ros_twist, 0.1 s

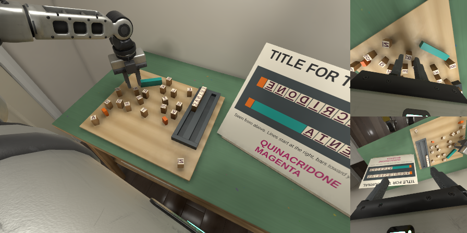R 402 28 463, 0 0 -100, 0 100 0, 110. L 426 418 71, 0 0 -100, 82 -58 0, 28. Base. Head 32 53. Camera 103 39 498, 51 31 -80, 52 -85 0

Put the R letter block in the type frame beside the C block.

right_twist: {linear: {x: 0.000, y: 0.000, z: 0.000}, angular: {x: 0.00, y: 0.00, z: 0.00}}
right_gripper: {position: 0.110}
left_twist: {linear: {x: -0.001, y: 0.001, z: -0.041}, angular: {x: 0.00, y: 0.00, z: 0.00}}
left_gripper: {position: 0.028}
cmd_vel: {linear: {x: 0.000, y: 0.000}, angular: {z: 0.00}}
head: {pan: 0.00, tilt: 0.00}
